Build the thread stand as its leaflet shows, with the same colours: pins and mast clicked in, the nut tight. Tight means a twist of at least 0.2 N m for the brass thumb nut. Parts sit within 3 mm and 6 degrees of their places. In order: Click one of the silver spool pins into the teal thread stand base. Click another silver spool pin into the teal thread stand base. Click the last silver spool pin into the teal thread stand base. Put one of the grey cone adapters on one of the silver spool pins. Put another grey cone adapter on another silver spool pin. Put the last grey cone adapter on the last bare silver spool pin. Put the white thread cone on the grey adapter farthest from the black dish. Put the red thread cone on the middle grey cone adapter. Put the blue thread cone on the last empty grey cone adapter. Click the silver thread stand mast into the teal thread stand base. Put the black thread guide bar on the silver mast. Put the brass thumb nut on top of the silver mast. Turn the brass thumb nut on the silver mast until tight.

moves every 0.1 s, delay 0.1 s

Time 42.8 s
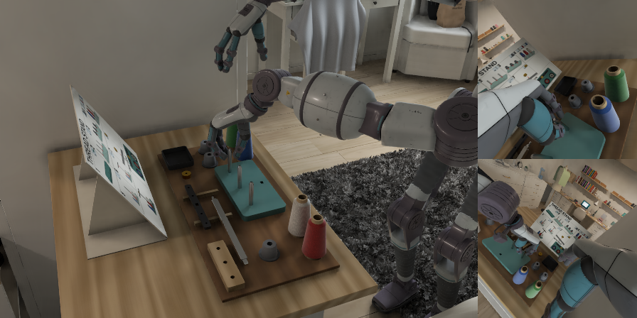C533 R506635586501600500418501443119t521487652i530630654m506630655e571559706 L495681533501600500598499482013t522459653i534425655m509425654e615625462

hold
L500491500t500503500i500497500m500497500
L499481500
L494477501
L490483502e490486504
L487493503
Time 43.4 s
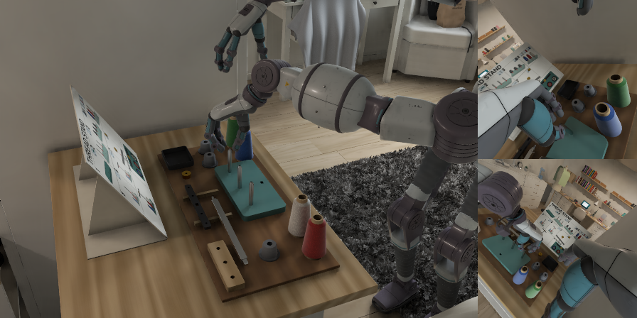C533 R506634586501600501418501443119t521487652i530630654m506630655e571559706 L494674534500600500598500482019t521461653i534423655m509423655e614622462

L488502503
L493510502
L498511500
L501511499
L503513499
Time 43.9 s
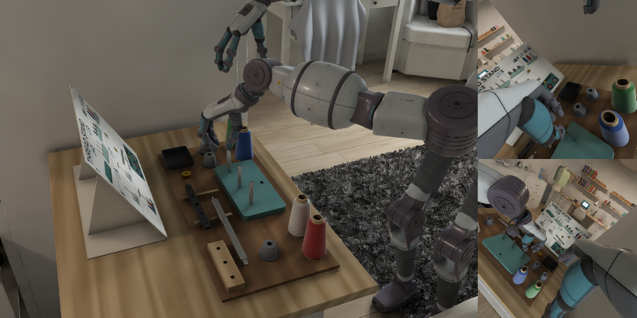C533 R506634586501600500418501443119t521487652i530630654m506630655e571559706 L490675535501600500598499482017t522460652i534422655m509422655e611620466

L502512499t500503501
L500509500
Lt500504502
Lt500504502
L500508499t501505502
L501502499
